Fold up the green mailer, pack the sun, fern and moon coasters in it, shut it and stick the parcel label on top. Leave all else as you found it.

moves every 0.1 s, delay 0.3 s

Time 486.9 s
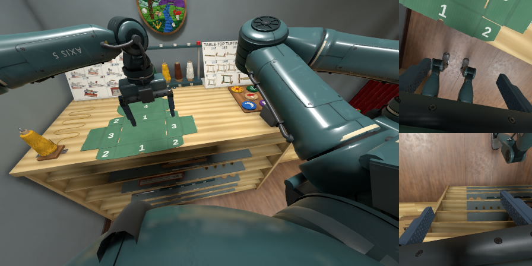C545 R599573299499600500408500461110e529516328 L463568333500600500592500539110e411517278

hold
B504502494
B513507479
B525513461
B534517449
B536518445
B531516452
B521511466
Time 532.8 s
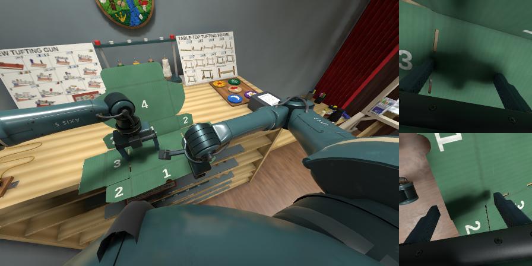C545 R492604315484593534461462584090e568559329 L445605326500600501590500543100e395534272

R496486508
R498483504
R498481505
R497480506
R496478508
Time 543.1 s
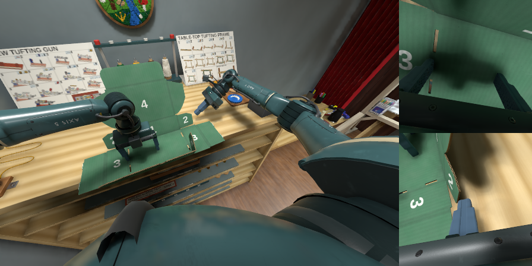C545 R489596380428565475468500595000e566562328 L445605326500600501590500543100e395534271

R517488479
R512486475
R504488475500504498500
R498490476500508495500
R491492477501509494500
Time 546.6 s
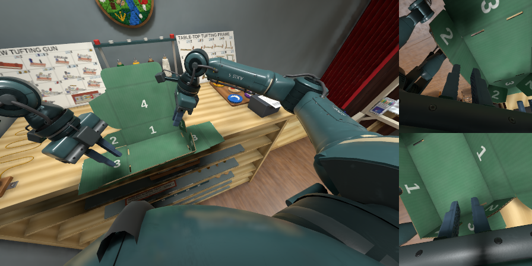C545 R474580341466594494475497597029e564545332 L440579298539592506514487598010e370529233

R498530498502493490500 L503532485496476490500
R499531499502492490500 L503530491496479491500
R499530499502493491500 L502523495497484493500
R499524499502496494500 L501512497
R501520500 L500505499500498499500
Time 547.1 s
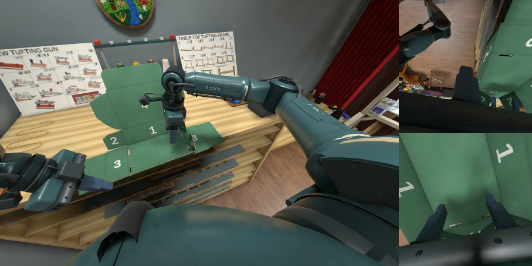C545 R471595338485599495462499593074e553548333 L439592285551584520468497595000e367537213

R501515500
R500511500
hold
R501511500
hold
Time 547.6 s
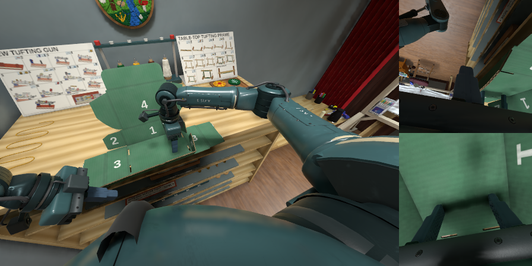C545 R470604339492600497457499590074e549551333 L440596284552582525458500591000e367538212

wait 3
L500500503
hold
hold
L499501501
hold
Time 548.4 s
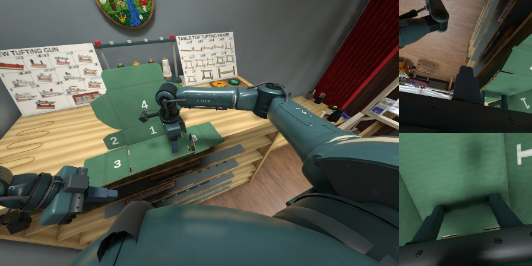C545 R470604339492600498457499590074e549551333 L440596285552582524458500591000e367538212

L498501501
R500510500 L496505503
R500509500 L493509506
L491511507
L490509507
L488502509
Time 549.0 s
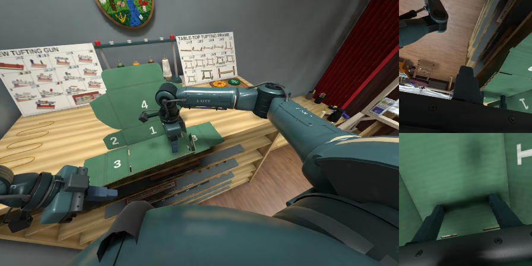C545 R470604338492600498457499590074e549551333 L438599286552582524458500591000e367539212

L486495513
L486489518
L489487523
L495486527
L502487529e502493527
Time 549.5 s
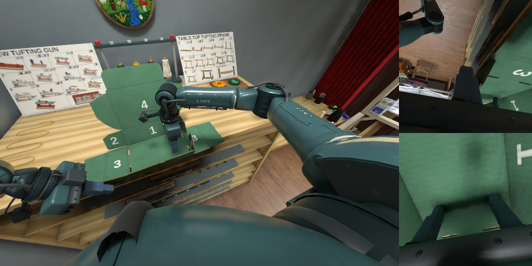C545 R470604339492600498457499590074e549551333 L432598291552582524458500591000e367539214

L510489528
L517491525
L521495519
L523499514
L524503509
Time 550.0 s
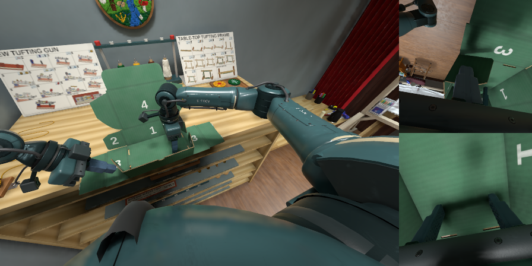C545 R470604339492600498458499591074e549551333 L435592304552582524458500591000e368537227

L525505505
Re500504500 L523507499e505497514
L519508496e503497509
L511505497e502500505
hold
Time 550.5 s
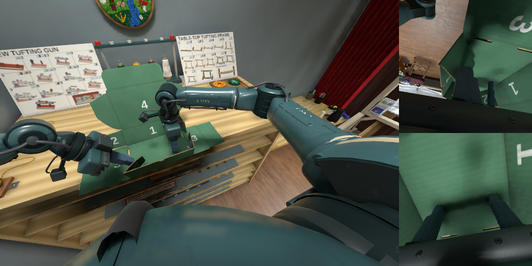C545 R470604339492600498458499591074e549550333 L447593308552582524458500591000e371536238

hold
hold
hold
hold
L490497504
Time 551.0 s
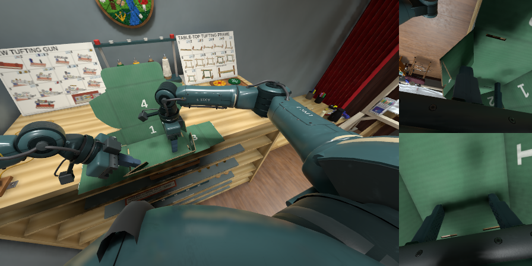C545 R470603339492600498458499591074e549550333 L450593307552582524458500591000e372535239

L479494506
L472494502
L471496496
L472500490
L472503487
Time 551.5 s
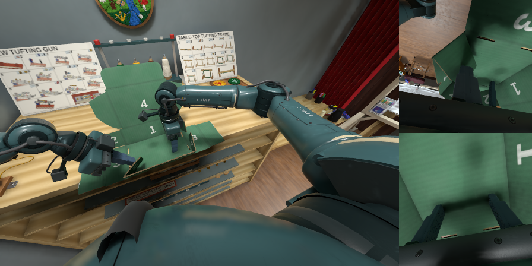C545 R470603338492600498458499591074e549550333 L443591308552582525458500591000e370535235

L462505492501498498500
L451505501502497495500
L447504512503497494500e498505483
L450504521503497494500e500504498
L457504533503497494500e502506515
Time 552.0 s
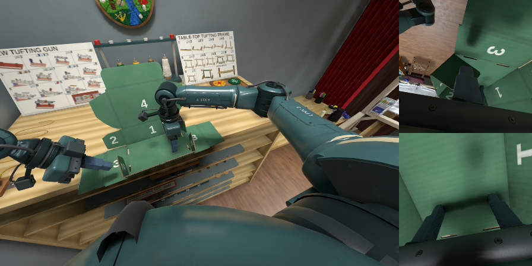C545 R470603339492600498458499591074e549550333 L424592304554580527456499590000e367538220

L464505542503497494500e504508527
L471504549503497494500
L477504552503497494500
L489507553504497495500
L504511550504497495500
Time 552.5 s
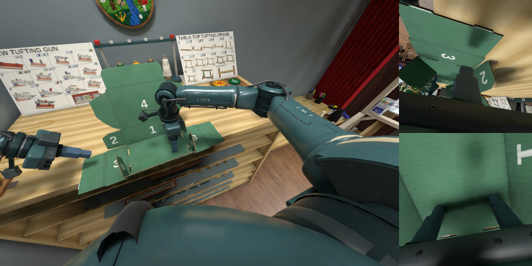C545 R470603339492600498458499591074e549549333 L402593321561571534451500587000e369541229

L525515539503496495500
L538516524503496495500
L528506501
L510494482501499499500
L505488473
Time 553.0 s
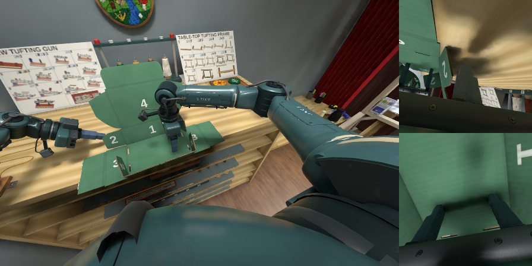C545 R470603338492600498458499591074e549549333 L408599343566563542446500584000e376549246

L511487474499499500500
L517488480498496502500e491484478
L520490486497493503500e494481486
L524492493496491504500
L525494498496490504500
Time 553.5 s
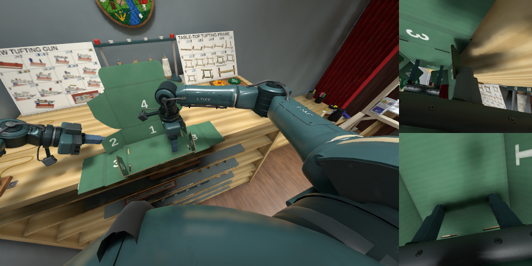C545 R471603338492600498458499591074e549550333 L414594332564563545443500582000e370545234

L525496503496490504500
L524499508496489504500
L523502513496489504500
L520504517496489503500
L516506521495489503500e516482532
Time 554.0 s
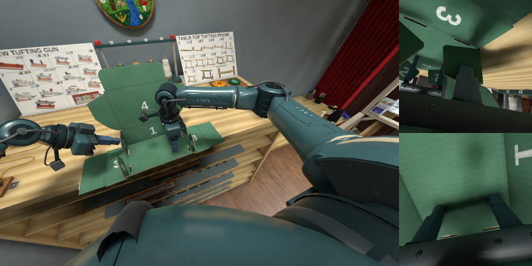C545 R470604339492600498458499591074e549550333 L427591331550570551429499570000e371535236

L511508523495490503500e517485531
L506506516497493502500e512491520
Le504496506
hold
hold
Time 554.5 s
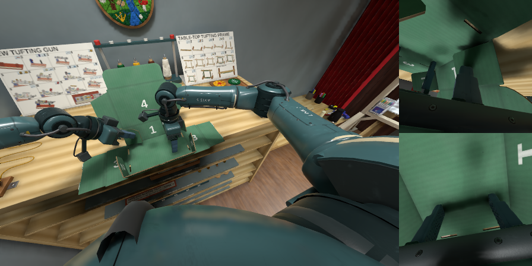C545 R470604338492600498458499591074e549550333 L435593340537576553418500557000e378527250

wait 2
L500503500
hold
L499503501
L499502501
hold
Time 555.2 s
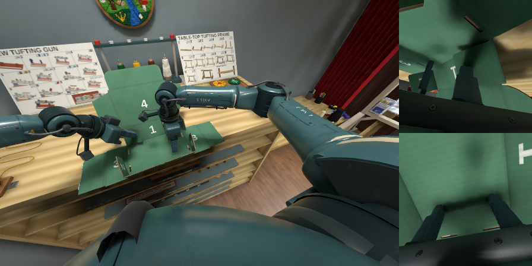C545 R470604339492600498458499591074e549550333 L435594340537576553418500557000e378527250

hold
hold
L494497489499505500500
L488493478499509500500
L480494476500507500500
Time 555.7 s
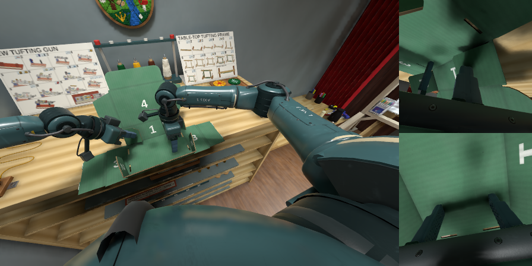C545 R470604339492600498458499591074e549550333 L435594340537576553418500557000e378527250

L476497482
L473501489500501499500
L473503493500502500500
L478503487504511506500
L484500480508520511500
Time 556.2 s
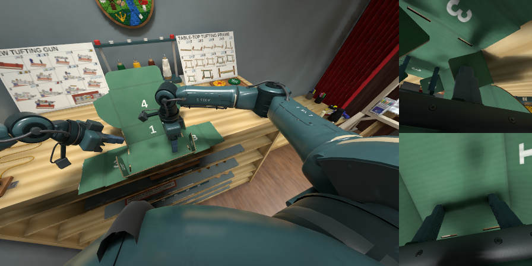C545 R470604339492600498458499591074e549550333 L425591330541576550423500564000e371530237

L487499475510525514500
L487498475510526514500
L487499475510526514500
L487500475510526514500e497499476
L486501475510526515500
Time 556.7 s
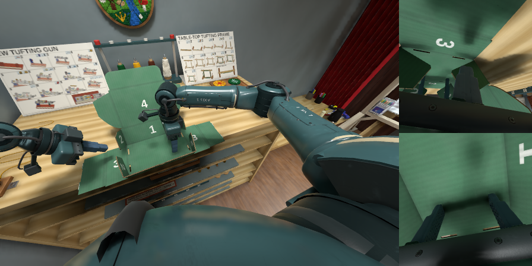C545 R470604339492600498458499591074e549550333 L415591319543578546451478584000e368533224

L486501476510526515500
L485502476509526514500
L485502476509526514500
L485502475510526514500
L485503476510526514500
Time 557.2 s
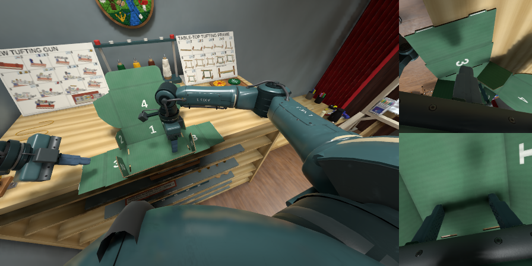C545 R470604339492600498458499591074e549550333 L408591305542581540502455589000e367534212

L486506476510526514500
L488509477510526514500
L491515480510526514500
L496520484509525514500
L500520490508521512500
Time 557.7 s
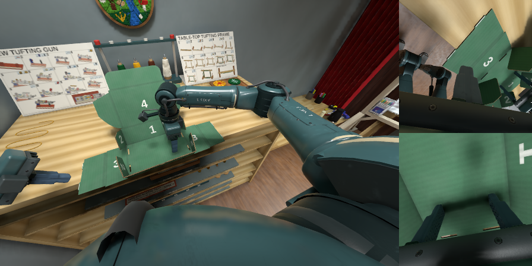C545 R470604339492600498458499591074e549550333 L401593292539585537553447566000e368536199

L501517494506516509500
L501510498503509505500
hold
hold
hold
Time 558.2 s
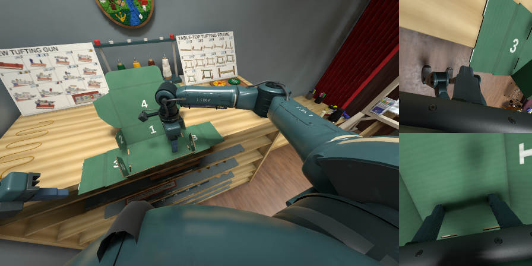C545 R470604339492600498458499591074e549550333 L400601286535587535580453538000e368538195

hold
hold
L499500501
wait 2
L500500501
hold
L500502501
L499510501
L500518501
L502520502
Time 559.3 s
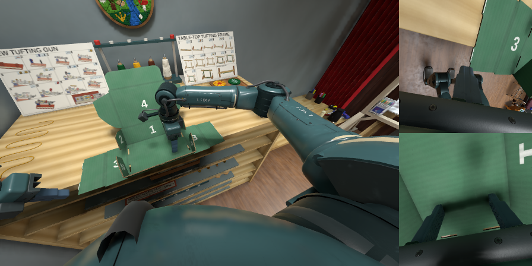C545 R470604339492600498458499591074e549550333 L401601286535587535580453537000e368538195

L504517503
L509510505
L513502507
L510489505
L505476503500500501500e499493500
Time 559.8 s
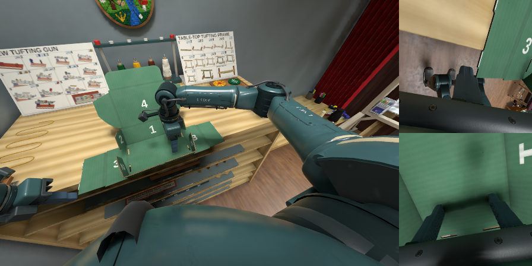C545 R470604339492600498458499591074e549550333 L403609287535587535580453537000e368539198

R500509500 L507467505498500504500e499490505
L510464507496500508512e499489514
L512464509495501511500e498486524
L513466511495500512526e498485530
L515468513494500512500e500481538
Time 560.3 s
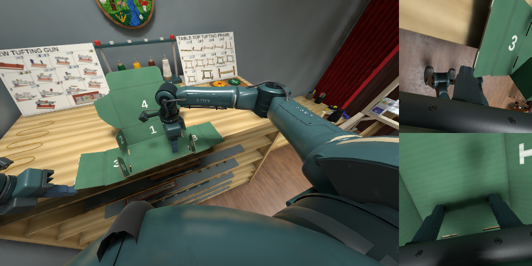C545 R471604339492600498458499591074e549550333 L406597289529590533583460539000e367536201

L517471515494500512523
L520475516494500513500
L522479517494500513520
L524483518495500512500
L524487518495500511511
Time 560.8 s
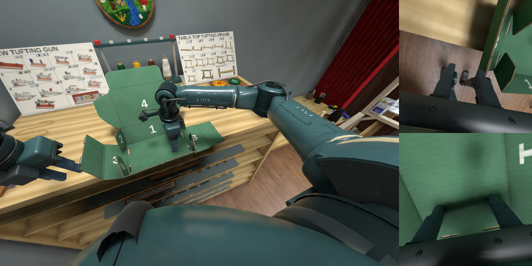C545 R470603339492600498458499591074e549550333 L415580295508597523589483542040e368526221

L519492514497500507500
L510497508499499503500
L487504496
L467510486500500500500
L457517481
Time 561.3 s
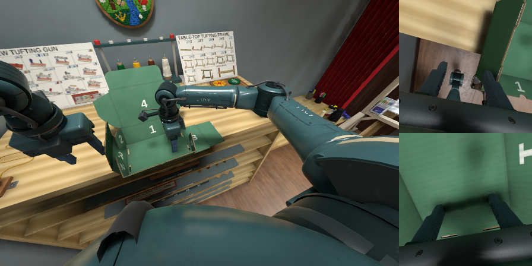C545 R470603339492600498458499591074e549550333 L425574302493598516591500542060e375517241

L458523482e486517459
L463529484e490516464
L467533486e493516469
L469535487
R501507500 L471532489
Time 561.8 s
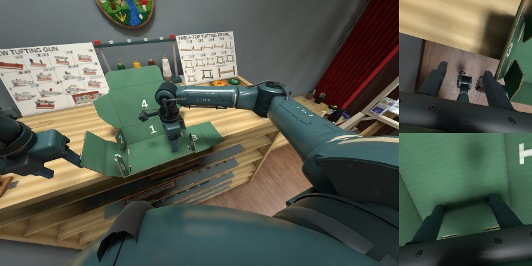C545 R470604339492600498458499591074e549550333 L406584293493598516591500542060e368525222

R501500499 L479520497502500501500
R501492499 L489508505505500502500
R501484499 L495500510506500503500
R501479499499500501535 L496499510506500503500
R500479499497500505500 L495500511506500503500
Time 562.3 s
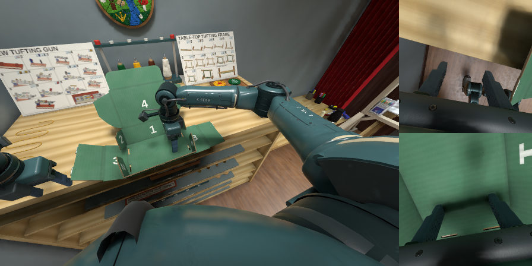C545 R471603338492600497458500591075e550549333 L394596290492598519591500542060e367532211

R501480499495500510500 L495500510507500503500
R501481499492500517500 L496500510507500503500
R501481499489500523500 L496500510506500503500
R501481500488500526500 L495500511506500503500
R501481500488501527500 L495500511507500503500
